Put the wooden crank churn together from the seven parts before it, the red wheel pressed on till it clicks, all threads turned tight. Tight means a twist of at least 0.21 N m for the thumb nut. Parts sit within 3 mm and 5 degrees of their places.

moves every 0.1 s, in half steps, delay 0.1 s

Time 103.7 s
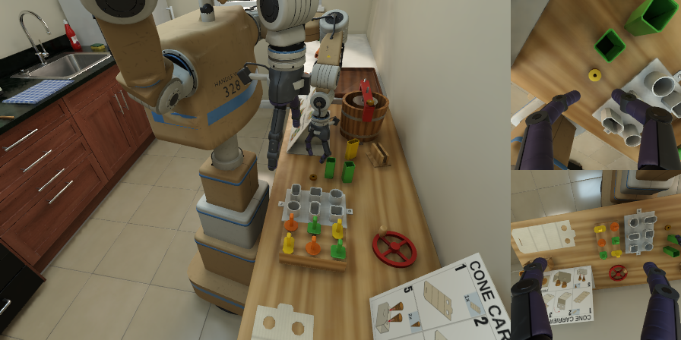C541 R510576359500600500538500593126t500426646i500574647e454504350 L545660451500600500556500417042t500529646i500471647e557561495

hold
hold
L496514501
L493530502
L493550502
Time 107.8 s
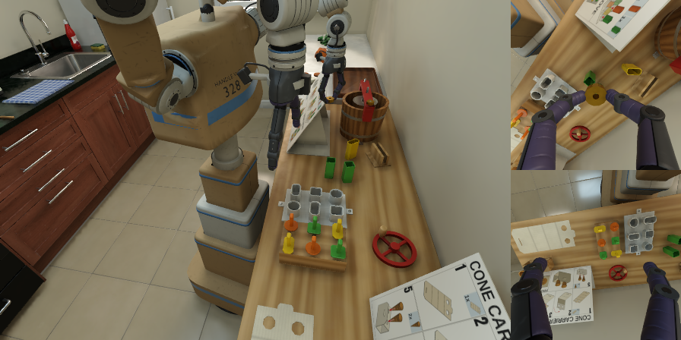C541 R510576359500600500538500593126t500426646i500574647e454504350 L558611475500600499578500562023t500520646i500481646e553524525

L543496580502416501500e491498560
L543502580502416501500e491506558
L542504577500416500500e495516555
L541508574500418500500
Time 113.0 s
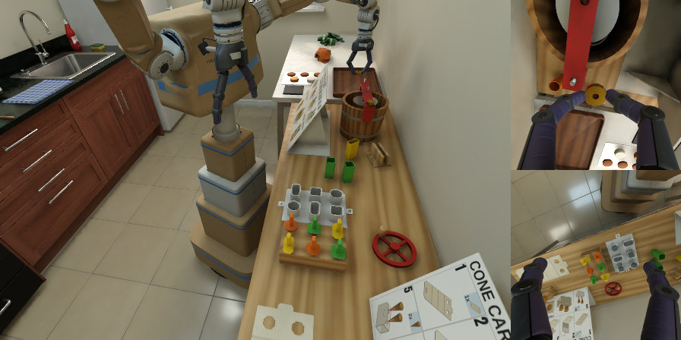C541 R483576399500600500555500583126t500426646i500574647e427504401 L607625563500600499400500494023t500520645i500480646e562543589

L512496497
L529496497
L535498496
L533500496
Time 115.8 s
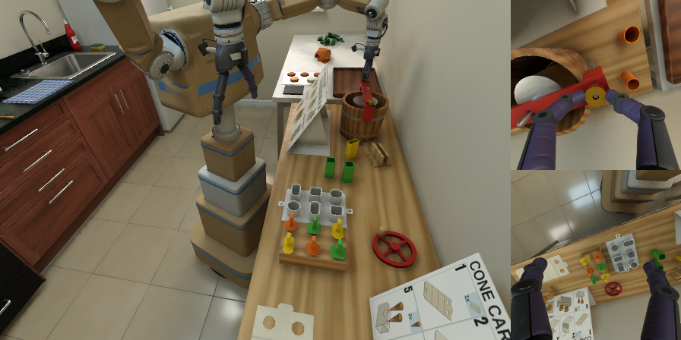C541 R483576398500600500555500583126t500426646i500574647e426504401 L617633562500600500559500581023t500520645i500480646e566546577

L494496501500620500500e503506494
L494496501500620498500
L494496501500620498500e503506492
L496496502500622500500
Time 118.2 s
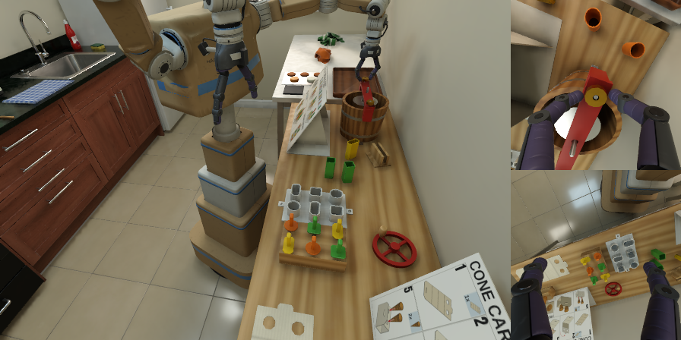C541 R483576398500600500555500583126t500426646i500574647e427504401 L617633562500600500595500532034t500525646i500475647e567551578

L496496500500376500500e501496490
L494496499500376500500
L494496499500378500500e501498490
L496496500500376500500
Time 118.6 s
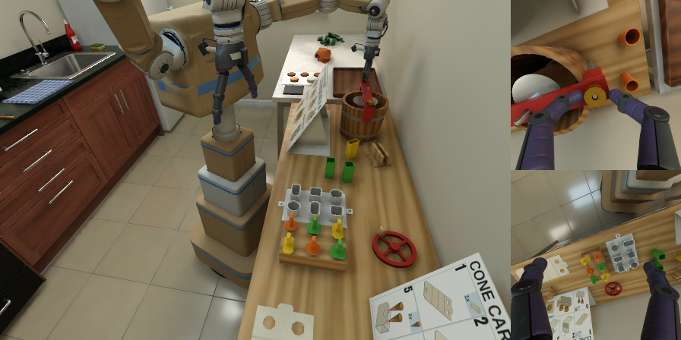C541 R483576398500600500555500583126t500426646i500574647e427504401 L617633562500600500536500593034t500526646i500475647e567551578

L496496500500378500500e503504492
L494498499500378500500e501498492
L494498499500378500500
L496496500500378500500e501500494
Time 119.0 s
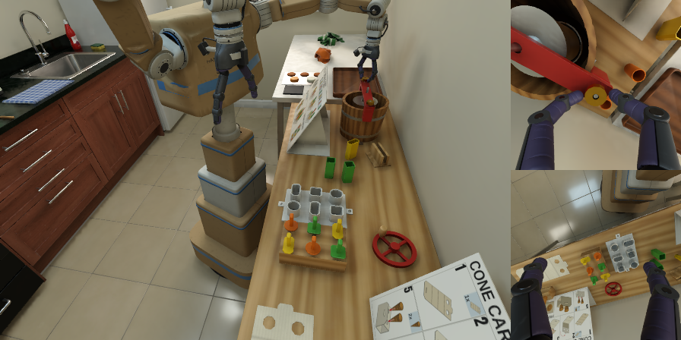C541 R483576398500600500555500583126t500426646i500574647e427504401 L617633562500600500451500587034t500526646i500475647e567550577

L496494500500378500500
L496496500500378500500e503502494
L496498500500376498500t500496500i500505500
L496496500500376498500
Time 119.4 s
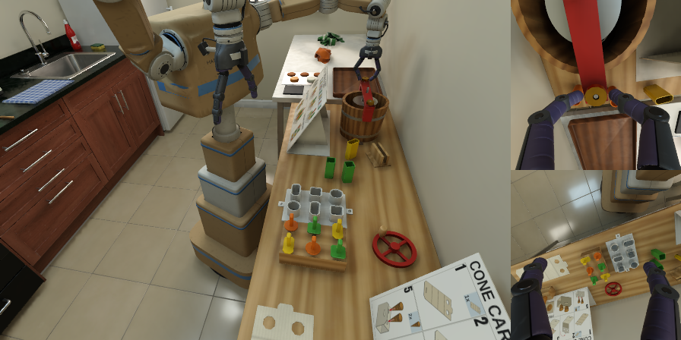C541 R483576398500600500555500583126t500426646i500574647e427504401 L617633562500600500402500519034t500526646i500475647e567551577

L494498501500392500500t500496500e501504492
L494496501500474500500t500499500
L494496499500562500500t500494498i500510497
L496496500500612500500t500488496i500518493
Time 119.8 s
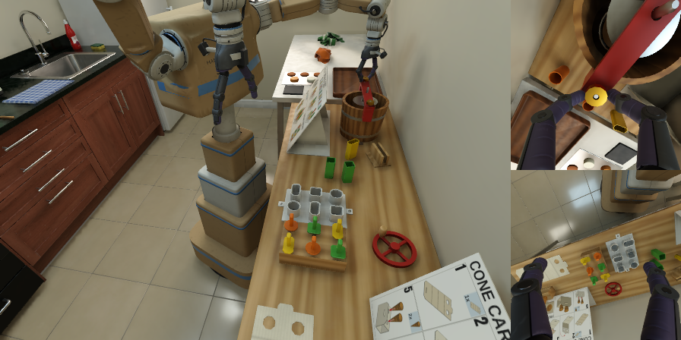C541 R483576398500600500555500583126t500426646i500574647e427504401 L617633562500600500409500459028t500523646i500478647e567551578

L496496500500624500500t500486495i500522491
L494496497500626500500
L494496497500622500500t500485495i500522492
L494496499500622500500t500486495i500522491
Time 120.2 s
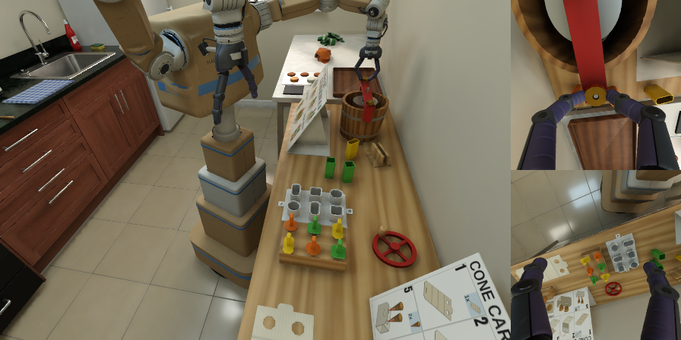C541 R483576398500600500555500583126t500426646i500574647e427504401 L617633562500600500408500540024t500520645i500480646e566549578

L494496499500624500500
L494496499500622500500e501496494
L494496499500624500500e503504492
L494496499500622500500
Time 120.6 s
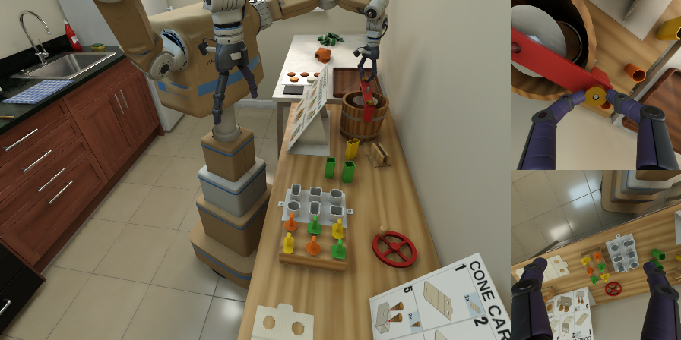C541 R483576398500600500555500583126t500426646i500574647e426504401 L617633562500600500472500596023t500520645i500480646e566547578

L494496499500624500500e503506490
L494496499500624500500
L494496501500624500500e503506490
L494496501500622500500
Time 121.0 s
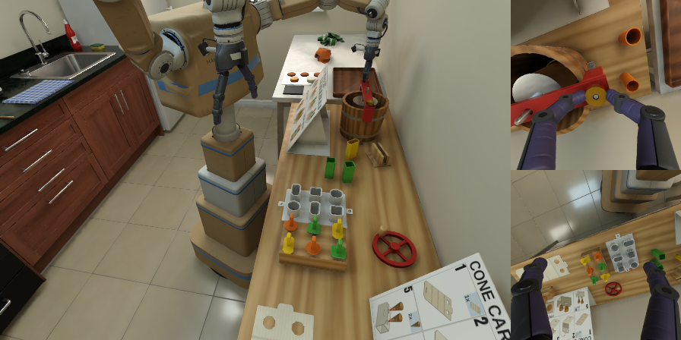C541 R483576398500600500555500583126t500426646i500574647e426504401 L617633562500600500555500583023t500520645i500481646e566547577

L496496502500620498500e503506492
L496496502500622498500
L496496502500622500500e503506490
L496496502502624500500
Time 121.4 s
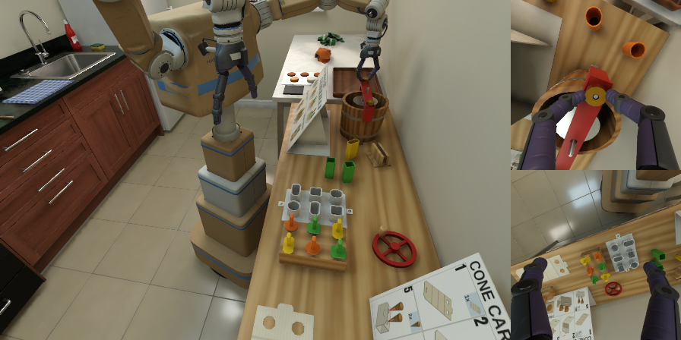C541 R483576398500600500555500583126t500426646i500574647e426504401 L617633562500600500599500512023t500520645i500480646e566547578

L496496502500622498500e501500494
L496496502500624498500
L496496502500624500500e503506492
L496496500500624500500
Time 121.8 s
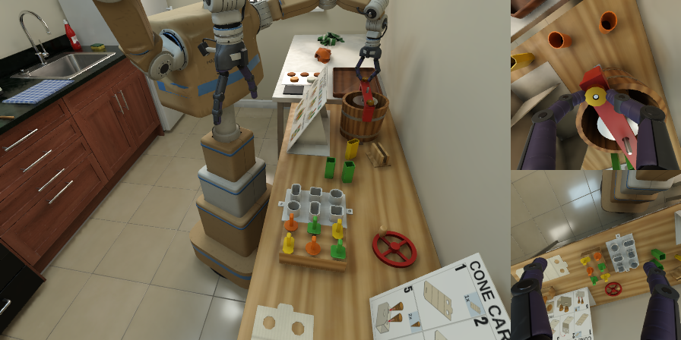C541 R483576398500600500555500583126t500426646i500574647e427504401 L617633562500600500573500431023t500520645i500481646e566547578

L496496500500622500500t500489496i500516494e503506490
L496496500500624500500t500496499i500506499
L496496500500614500500t500501500i500499500
L496496500500578500500t500503500i500497500
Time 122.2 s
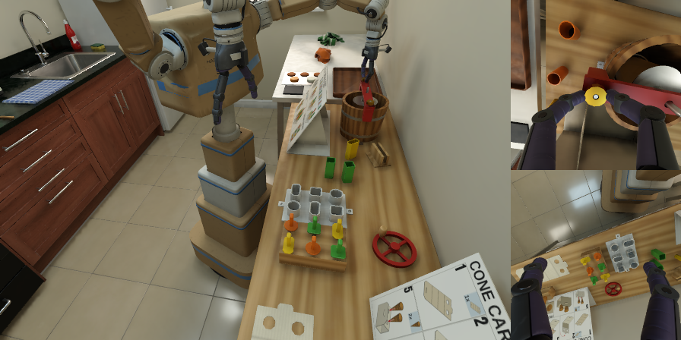C541 R483576398500600500555500583126t500426646i500574647e427504401 L617633562500600500495500400024t500521646i500480646e566547577

Lt500503500i500497500
hold
Li500499500
L496496500500492498500t500501500i500498500
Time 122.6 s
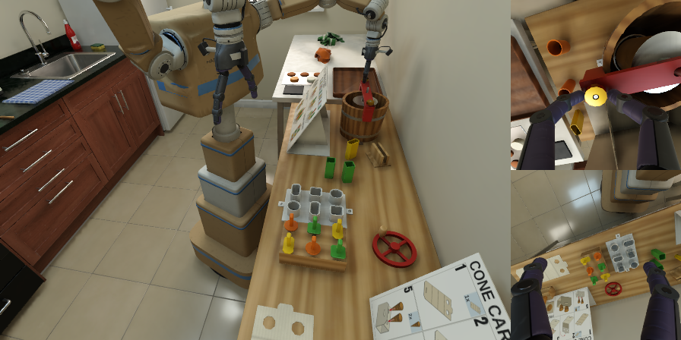C541 R483576398500600500555500583126t500426646i500574647e427504401 L617633562500600500461500408030t500524646i500477647e566546577

L496496500500452498500
L496496500500408500500t500501500
L498496500500382500500
L496496500500376500500
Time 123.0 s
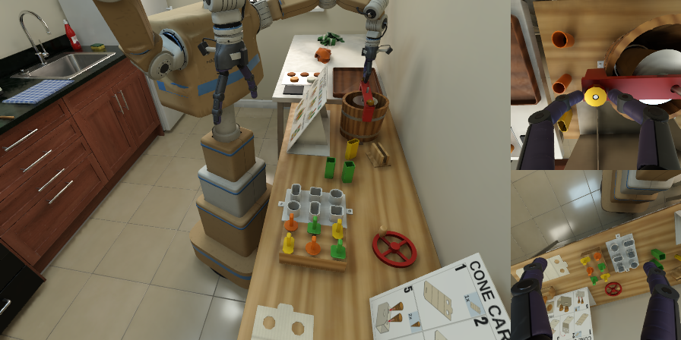C541 R483576398500600500555500583126t500426646i500574647e427504401 L617633562500600500492500400033t500525646i500475647e566547577

L496498500500376500500
L494498499500378500500
L496496500500378500500
L496496500500378500500e503506494
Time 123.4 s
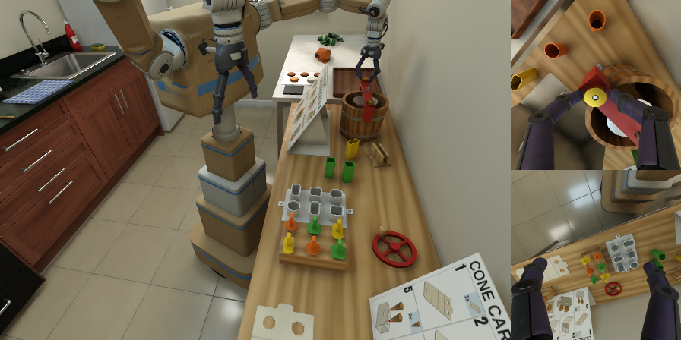C541 R483576398500600500555500583126t500426646i500574647e427504401 L617633562500600500572500431033t500525646i500475647e567550577

L496496500500376500500e501496494
L494496499500376500500
L494496499500376500500e501500490
L496496500500378500500
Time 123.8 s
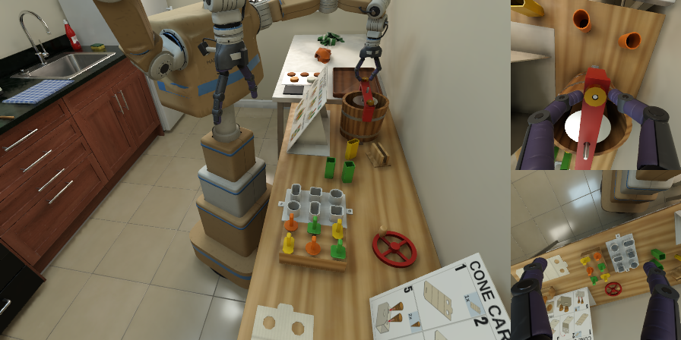C541 R483576398500600500555500583126t500426646i500574647e427504401 L617633562500600500599500511033t500525646i500475647e567551577

L496496500500376500500e503504494
L494498499500376500500e501500490
L494498499500378500500
L496496500500376500500e501500490
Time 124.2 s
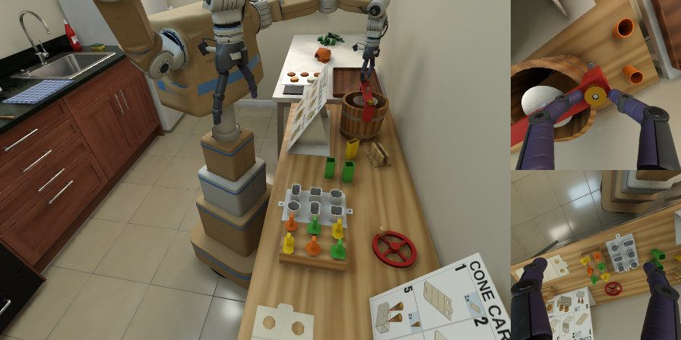C541 R483576398500600500555500583126t500426646i500574647e427504401 L617633562500600500556500583033t500525646i500475647e567551577

L496494502500378500500
L496496500500376500500e503502492
L494498499500376500500e501498492
L494496499500376500500
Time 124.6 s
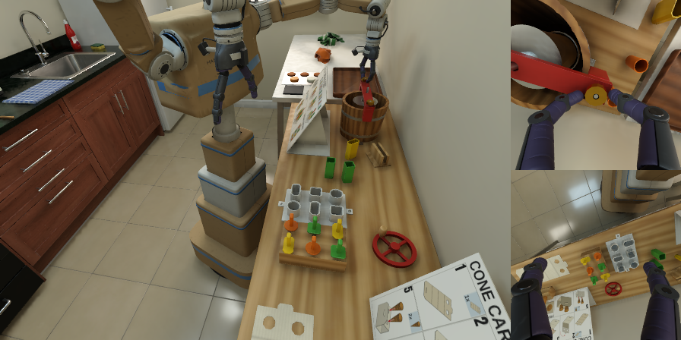C541 R483576398500600500555500583126t500426646i500574647e427504401 L617633562500600500472500596033t500525646i500475647e567551577

L494496499500378500500e501500490
L496496500500376500500
L496496500500378498500e501500492
L496498500500378500500t500496500i500505500
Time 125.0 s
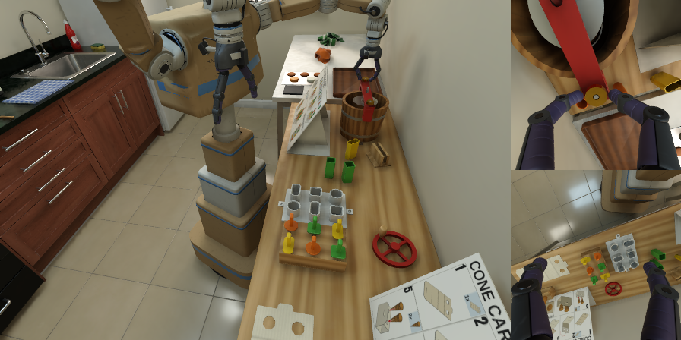C541 R483576398500600500555500583126t500426646i500574647e427504401 L617633562500600500408500539033t500525646i500475647e567551577

L496496500500376500500e503504494
L494496499500394500500t500496500i500505500
L494496501500476498500t500499500i500502499
L496498502500562500500t500494498i500510497
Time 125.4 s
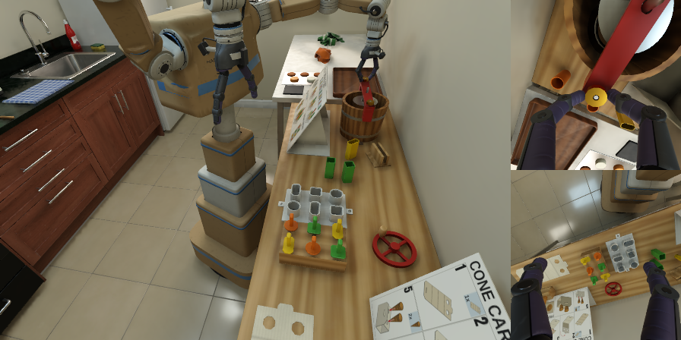C541 R483576398500600500555500583126t500426646i500574647e427504401 L617633562500600500409500459027t500522646i500479647e567552577

L496496500500612500500t500488496i500519493
L496496498500622500500t500486494i500521491
L494496499500622500500t500484494i500521491e498484496
L494496499500624500500
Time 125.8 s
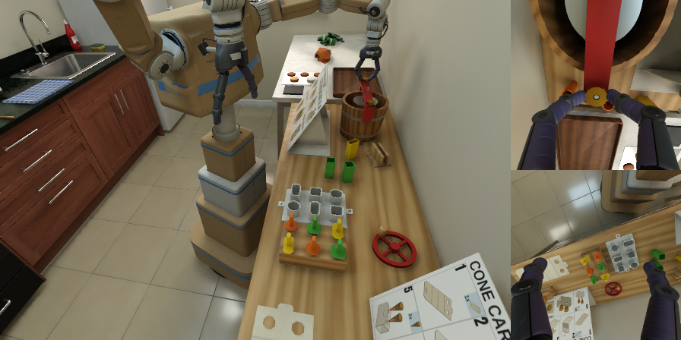C541 R483576398500600500555500583126t500426646i500574647e427504401 L617633562500600500402500517024t500521645i500481646e567550577

L494496499500624500500i500521492
L496496500500622500500t500485495
L496496500500624500500e501498494
L496496500500622500500e503508494
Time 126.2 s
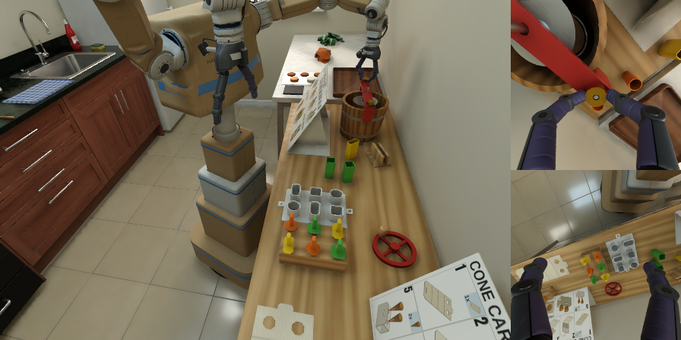C541 R483576398500600500555500583126t500426646i500574647e427504401 L617633562500600500451500587023t500521645i500481646e566547577

L496496500500622500500
L496496500500624500500e503506492
L496496500500624500500
L496496500500624500500e501500494
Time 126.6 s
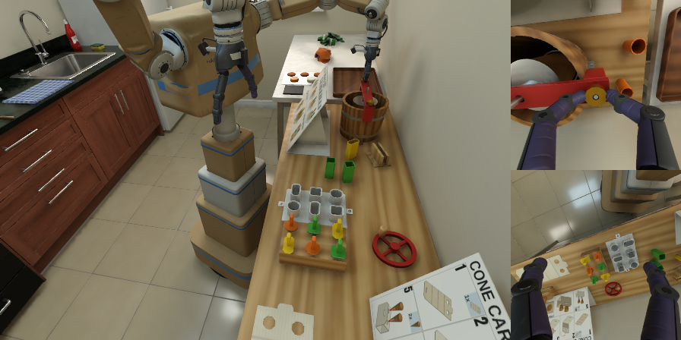C541 R483576398500600500555500583126t500426646i500574647e427504401 L617633562500600500535500594023t500520646i500481646e566547577

L496496500500624498500e501500494
L496496500500624498500e500502498
L496496500500622500500e503506490
L496496500500624500500
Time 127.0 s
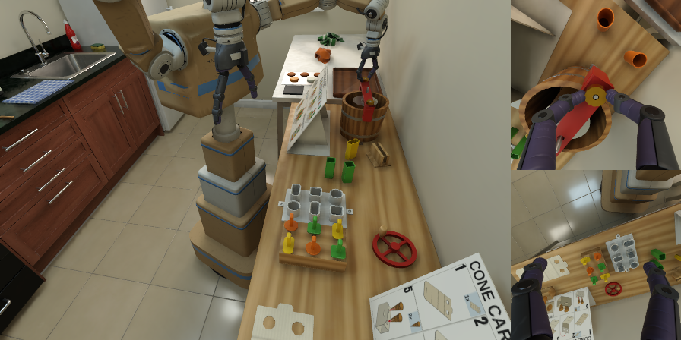C541 R483576398500600500555500583126t500426646i500574647e427504401 L617633562500600500594500533023t500520646i500480646e566547577

L496496500500622500500e503504490
L496496500500624498500
L496496500500622498500e500502498
L496496500500624500500
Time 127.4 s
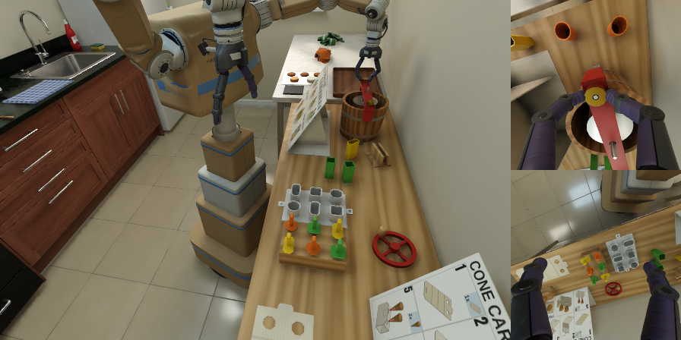C541 R483576398500600500555500583126t500426646i500574647e427504401 L617633562500600500586500449023t500520646i500480646e566547577

L496496500500626500500e503508490
L496496500500624500500t500490497i500516495
L496496500500624500500t500497499i500506499
L496496500500614498500t500501500i500499500
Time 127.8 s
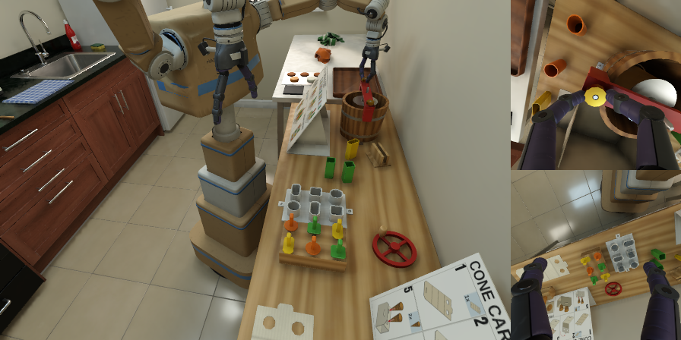C541 R483576398500600500555500583126t500426646i500574647e427504401 L617633562500600500515500401023t500520646i500480646e566547577

L496496500500574498500t500503500i500497500
L496498500500530500500t500503500i500497500
hold
L496496500
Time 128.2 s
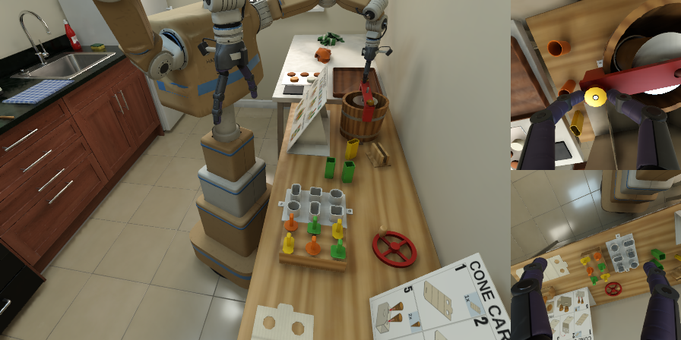C541 R483576398500600500555500583126t500426646i500574647e427504401 L617633562500600500461500408029t500523646i500477647e566545577

L496496502500492500500t500501500i500499500
L496496502500452500500t500501500i500499500
L496496502500406500500t500501500
L494496499500382500500t500501500i500499500
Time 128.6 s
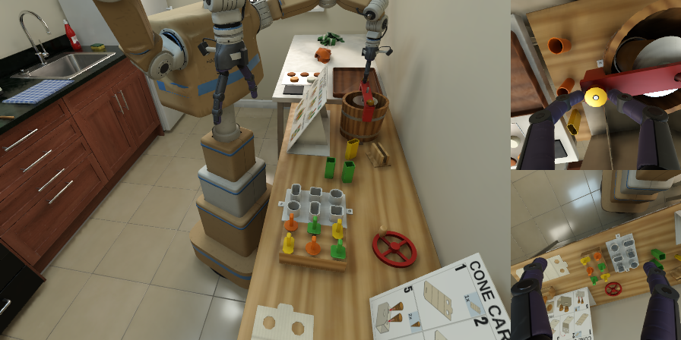C541 R483576398500600500555500583126t500426646i500574647e427504401 L617633562500600500473500404032t500524646i500476647e566546577

L496496500500378498500
L496496500500380498500
L496496500500378500500
L494496499500378500500
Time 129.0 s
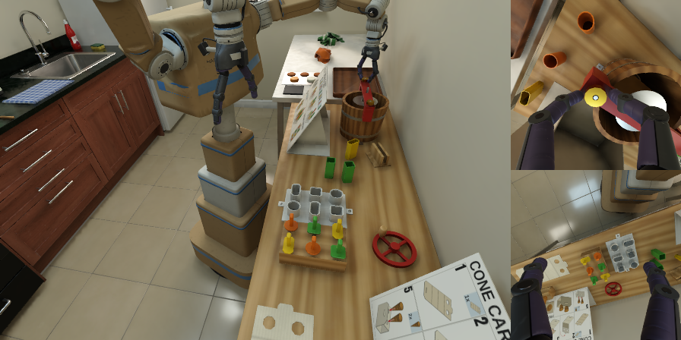C541 R483576398500600500555500583126t500426646i500574647e427504401 L617633562501600500555500417034t500525646i500475647e567549578

L494498499500376500500e503510492
L494496499500378500500
L496496500500376500500e501498488
L496496502500378500500
